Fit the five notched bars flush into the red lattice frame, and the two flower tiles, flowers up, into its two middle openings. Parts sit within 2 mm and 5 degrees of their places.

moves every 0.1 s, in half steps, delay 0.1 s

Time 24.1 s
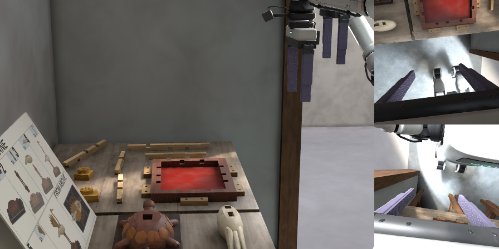C514 R611561695500600500507500400128e633519762 L573575628500600500494500600128e622520573

hold
B501500505
B505500517
B509500533
B513501548
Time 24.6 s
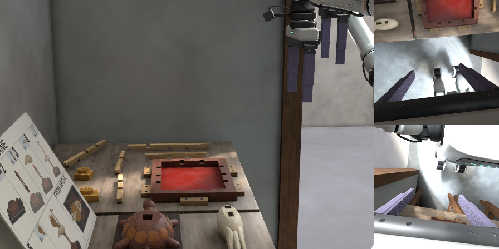C514 R610561694500600500509500400128e630519761 L573575626500600500492500600128e623520572

L499500496 B517501559
R499500496 L501500496 B519501566
B519501568
B518501566
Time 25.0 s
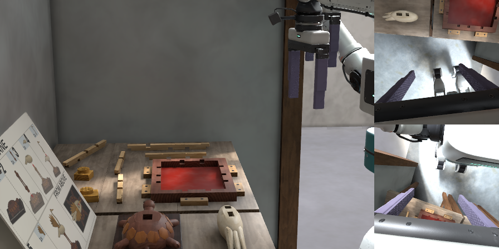C514 R596561678500600500528500404128e607519751 L573575605500600500473500596128e632520563

B516501559
R500500502 B513501548
L500500502 B509500534
B504500518
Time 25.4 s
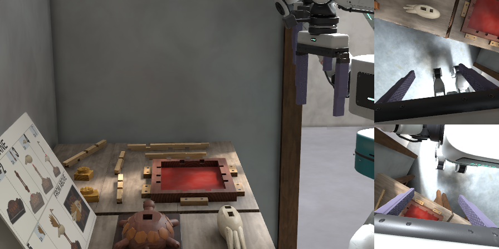C514 R588561663500600500544500410128e585519735 L577575587500600500457500590128e643521555

B504500507
L499500502 B513500507
R498500500 B526500514
B539501522
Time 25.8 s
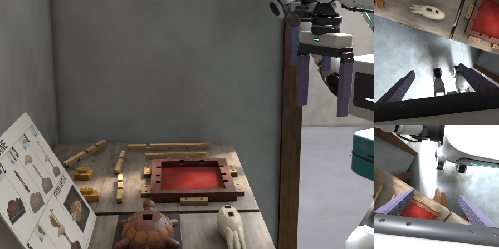C514 R584561660499600500547500412128e579519731 L576574583500600500454500589128e644520553

L499502496 B549502529
B557502534
B561502537
B562502538
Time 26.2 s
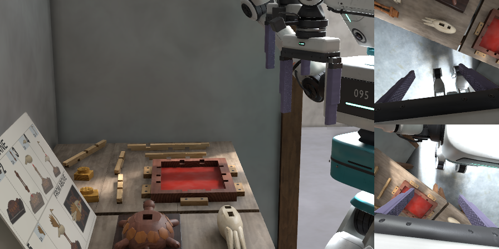C514 R564561641500600500554500416128e555519714 L564575564500600500446500584128e635521542

B561502537
B557502534
B550501530
R502500500 B541501524
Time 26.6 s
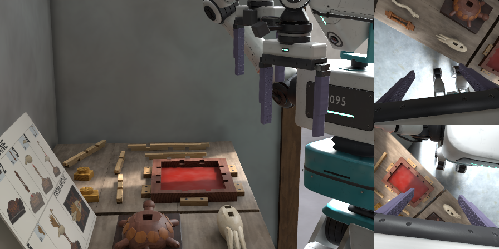C514 R546561620500600500562500422128e526519688 L553575543500600500438500579128e625521526

B530501518
L500498502 B517500511
L501498504
hold
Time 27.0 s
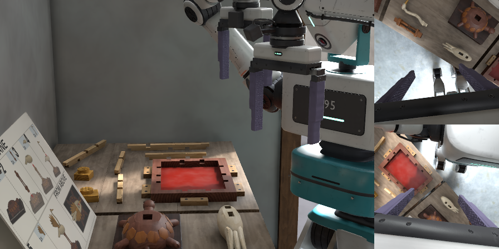C514 R536561606500600500567500426128e512519673 L547575530500600500434500575128e620521518

hold
R500500500
hold
hold
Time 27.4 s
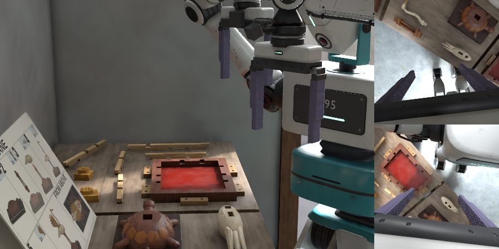C514 R536561607500600500567500426128e513519674 L547575531500600500434500575128e620520518

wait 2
R500506500 L500506500
R500518500e500518500 L500518500e500518500
R500534500e500536500 L500534500e500536500
R500544500e500544500 L500544500e500544500
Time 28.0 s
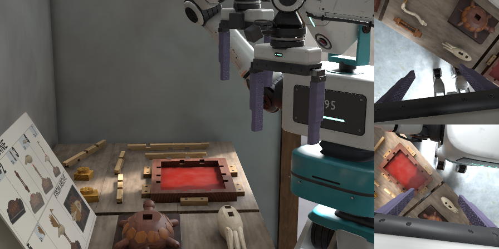C514 R536562607500600500567500426128e512520674 L547576531500600500434500575128e620522518

R500552500e499544502 L500552500e501544496
R500548500e499542502 L500548500e501542498
R500542500e500542500 L500542500e500540500
R500540500e500542500 L500540500e500542500
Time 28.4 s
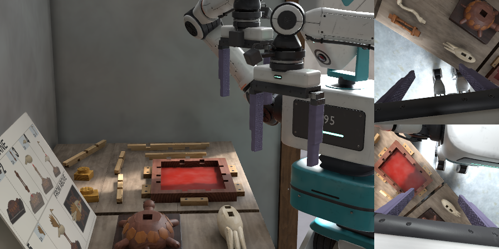C514 R536574607500600500567500426128e512530674 L547587531500600500434500575128e620532518

R500540500e500542500 L500540500e500542500
R500540500e500542500 L500540500e500540500
R500540500e500540500 L500540500e500540500
R500540500e500540500 L500540500e500540500
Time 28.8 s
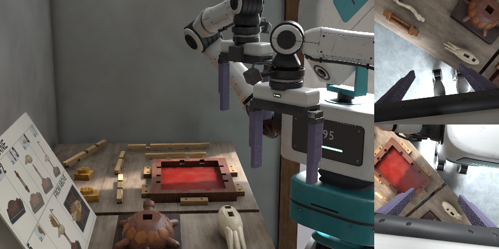C514 R536581607500600500567500426128e512539674 L547595531500600500434500575128e620541518

R500536500e502540500 L500536500e500540502
R500524500e503536497 L500524500e499534504
R500510500 L500510500
hold
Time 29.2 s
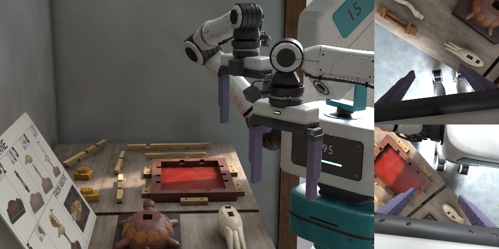C514 R536590607500600500567500426128e512548674 L547604531500600500434500575128e620549518

hold
hold
hold
R490504502500508500460
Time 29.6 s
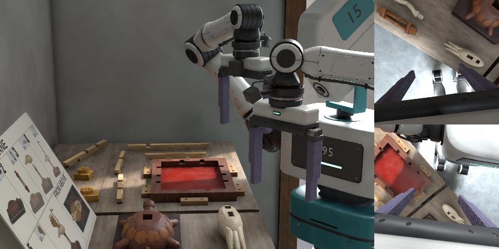C514 R536590607500600500567500426128e512548674 L547604531500600500434500575128e620549518

R477510507500518500460
R458518512500532500460
R442526518500546500460
R429532521500556500460
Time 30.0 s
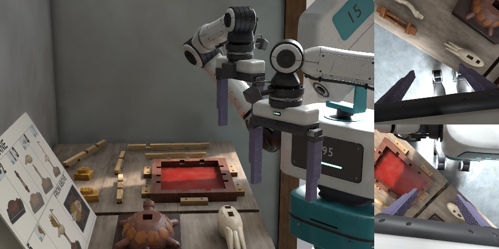C514 R531592608500600500556500417100e511550677 L547604531500600500434500575128e620549518

R421534523500562500460
R417534523500564500460
R417534523500564502469
R419534523500564502500e485532524
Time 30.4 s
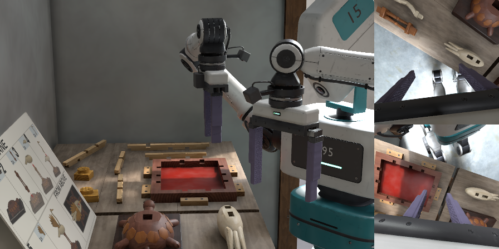C514 R514599613501600500514500401048e509556684 L547604531500600500434500575128e620549518

R419534523500564502500
R417536523500564502500
R417536523500564502500
R419534523500564502500
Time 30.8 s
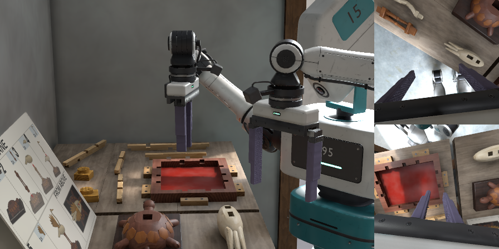C514 R496607618501600500465500406036e506562689 L547604531500600500434500575128e620550518

R419534523500564502500
R417534523500564502500
R417536523500564502500
R417536523500564502500e487516497
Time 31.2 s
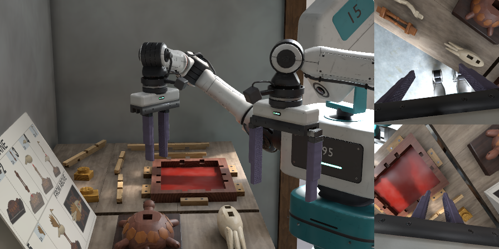C514 R481614623501600500429500429036e504566691 L547604531500600500434500575128e620549518

R419536521500562502500e486516493
R424538520500558502500
R436538517500550502500
R458532512499532502500
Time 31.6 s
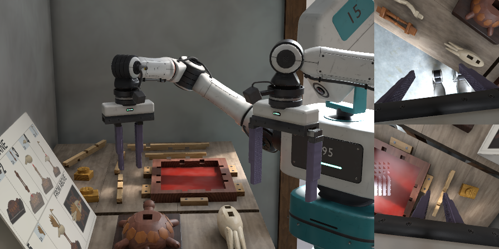C514 R463622628501600500405501470036e501569689 L547604531500600500434500575128e620550518

R477524505499516502500
R492512502500506502500
L500500500
R500500500500500500500
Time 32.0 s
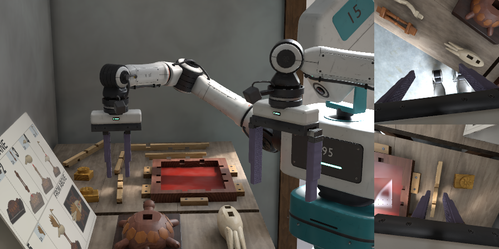C514 R455628630500600500400500491036e500570689 L547604531500600500434500575128e620550518

R500500500
hold
R502508501
R503518503
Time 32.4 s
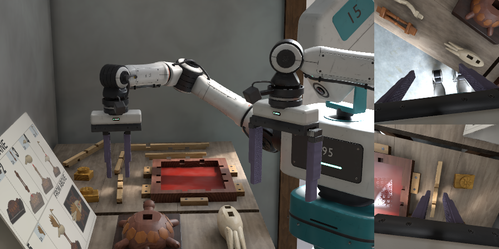C514 R455628630500600500400500492036e500570689 L547604531500600500434500575128e620550518

R503534505
R503542503
R500538502
R500526502
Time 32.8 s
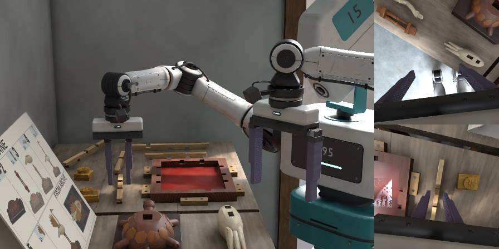C514 R455634630500600500400500492036e500573691 L547604531500600500434500575128e620550518

hold
R500504500
hold
R500500500500500500464
hold
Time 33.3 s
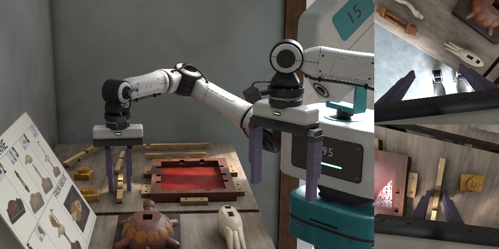C514 R455638631500600500400500492036e500574691 L547604531500600500434500575128e620550518

hold
hold
hold
hold
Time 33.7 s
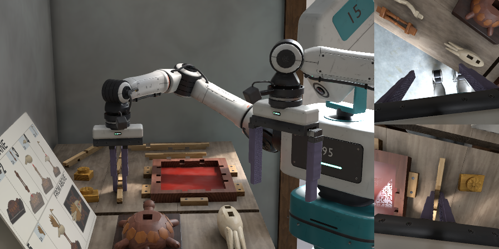C514 R455638631500600500400500492013e500574691 L547604531500600500434500575128e620550518

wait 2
R500486500
R502470500500502500500
R512450499500512500500
R525438500500524500500
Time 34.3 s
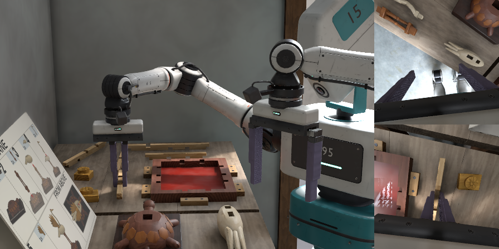C514 R456634631500600500400500493013e500573691 L547604531500600500434500575128e620550518

R546446504502542500500e515486513
R564466503504558499500
R571484504504566499500
R571494504501568498500
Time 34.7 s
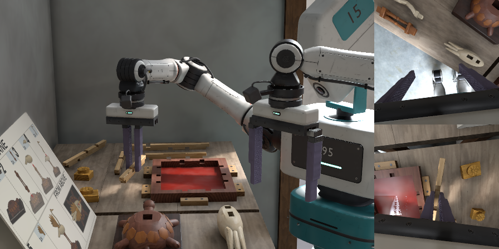C514 R467624631500600501404499528013e504570694 L547604531500600500434500575128e620549518

R571500504501568498500
R573500506501566496500
R573500504501566496500
R571500504501568498500e515502519
